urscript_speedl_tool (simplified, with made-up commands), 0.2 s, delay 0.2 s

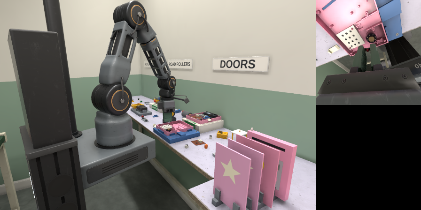R 42 288 887, 0 100 1, 20 1 -98, 13. Base. Camera 385, -1 23 97, 100 2 0

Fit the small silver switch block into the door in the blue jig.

speedl(in_tool([-0.019, 0.017, 0.060, 0.02, -0.01, -0.18]), a=5)
rq_move(235)
set_base([0.000, 0.000, 0.00])
